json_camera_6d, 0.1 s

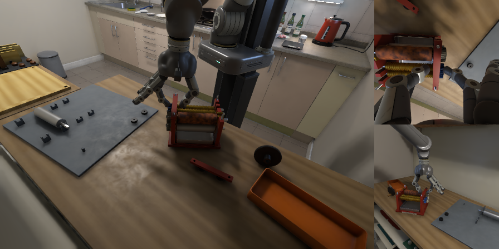R -42 -77 602, -10 76 65, -99 -8 -7, 31, tips 0 -29 175, 30 122 159, 0 26 178, -30 120 161. Base. Camera 480, 7 -76 -65
{"arm": {"position": [-0.042, -0.077, 0.602], "rotation": [-0.001, 0.650, -0.760, -0.995, -0.079, -0.066], "gripper": 0.031, "thumb": [0.000, -0.029, 0.175], "index": [0.030, 0.122, 0.159], "middle": [0.000, 0.026, 0.178], "ring": [-0.030, 0.120, 0.161]}, "base": [0.000, 0.000, 0.000]}

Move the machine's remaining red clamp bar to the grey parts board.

{"arm": {"position": [-0.042, -0.076, 0.604], "rotation": [-0.001, 0.649, -0.761, -0.995, -0.079, -0.067], "gripper": 0.032, "thumb": [0.000, -0.029, 0.175], "index": [0.030, 0.125, 0.156], "middle": [0.000, 0.026, 0.178], "ring": [-0.030, 0.123, 0.158]}, "base": [0.000, 0.000, 0.000]}
